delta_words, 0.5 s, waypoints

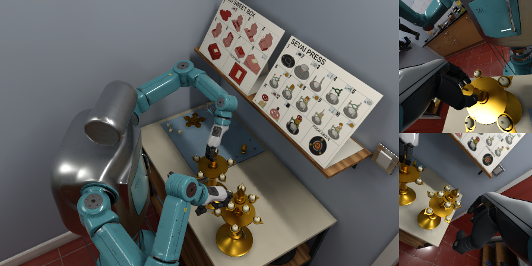R 39 929 583, 0 100 0, 92 0 39, 31, tips 16 15 107, 16 78 107, 6 43 74. L 50 1046 922, 0 100 1, 35 -1 94, 31, tips 20 -23 123, 24 -70 125, 6 -69 125. Base. Camera 1347, 0 71 71, 100 1 0

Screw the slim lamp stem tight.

R right 0 tipaway 0 close 1t500500500i500500500m500500500 L right 0 tipnear 1 ccw 7 open 1t497500501i500500500m501499501 B500500500
